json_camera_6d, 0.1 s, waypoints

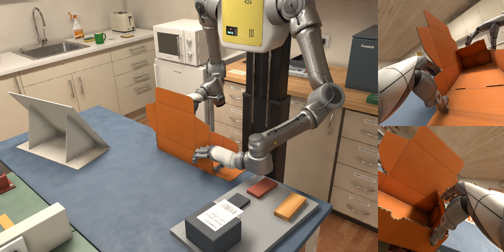R -32 -23 1502, -39 92 3, -67 -26 -70, 104, tips 9 -11 132, 24 105 136, 7 113 135, -11 113 131. L 63 143 1301, -53 46 72, 78 60 19, 58, tips 13 -16 131, 24 -90 135, 7 -90 135, -11 -91 131. Base. Camera 1592, -6 -89 -45
{"right": {"position": [-0.032, -0.023, 1.502], "rotation": [0.634, 0.294, -0.715, -0.667, -0.260, -0.698], "gripper": 0.104, "thumb": [0.009, -0.011, 0.132], "index": [0.024, 0.105, 0.136], "middle": [0.007, 0.113, 0.135], "ring": [-0.011, 0.113, 0.131]}, "left": {"position": [0.063, 0.143, 1.301], "rotation": [0.344, -0.654, 0.674, 0.778, 0.600, 0.185], "gripper": 0.058, "thumb": [0.013, -0.016, 0.131], "index": [0.024, -0.090, 0.135], "middle": [0.007, -0.090, 0.135], "ring": [-0.011, -0.091, 0.131]}, "base": [0.000, 0.000, 0.000]}

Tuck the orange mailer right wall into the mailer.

{"right": {"position": [-0.032, -0.014, 1.494], "rotation": [0.688, 0.283, -0.668, -0.656, -0.150, -0.739], "gripper": 0.103, "thumb": [0.009, -0.011, 0.132], "index": [0.026, 0.105, 0.137], "middle": [0.007, 0.113, 0.135], "ring": [-0.011, 0.113, 0.131]}, "left": {"position": [0.064, 0.148, 1.305], "rotation": [0.352, -0.649, 0.675, 0.771, 0.610, 0.184], "gripper": 0.073, "thumb": [0.011, -0.001, 0.131], "index": [0.025, -0.089, 0.135], "middle": [0.006, -0.090, 0.135], "ring": [-0.011, -0.091, 0.131]}, "base": [0.000, 0.000, 0.000]}
